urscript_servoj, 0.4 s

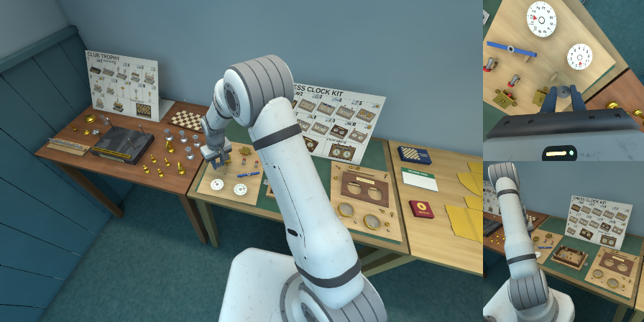R joints -41 46 97 1 37 -5, 487 373 66, 0 1 -100, -71 71 1, 26. Torso joints 520. Base. Camera -3 167 764, 60 13 -79, 21 -98 0
servoj([-0.7131, 0.7978, 1.6982, 0.0191, 0.6399, -0.0871])
rq_move(195)
set_torso([0.520])
set_base([0.000, 0.000, 0.0000])

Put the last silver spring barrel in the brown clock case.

servoj([-0.5954, 0.6609, 1.8947, 0.0211, 0.5881, -0.2190])
rq_move(206)
set_base([0.000, 0.000, 0.0001])
